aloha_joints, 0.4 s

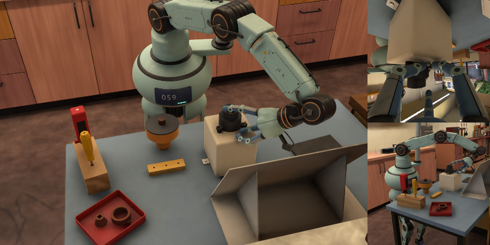R joints -32 62 50 -24 111 100, 437 198 160, -44 -67 -60, 56 -73 40, 59, tips 0 -15 147, 14 8 146, -71 41 147. Torso joints 261. Base. Camera 1325 11 886, -79 2 -61, 4 100 -3
[-0.565, 1.076, 0.870, -0.417, 1.944, 1.738, 0.42, 0.000, -0.015, 0.147, 0.014, 0.008, 0.146, -0.071, 0.041, 0.147, 0.261, 0.000, 0.000, 0.000]

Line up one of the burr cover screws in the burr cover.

[-0.564, 1.070, 0.886, -0.416, 1.935, 1.740, 0.41, 0.000, -0.014, 0.147, 0.012, 0.007, 0.146, -0.071, 0.041, 0.147, 0.261, 0.000, 0.000, 0.000]
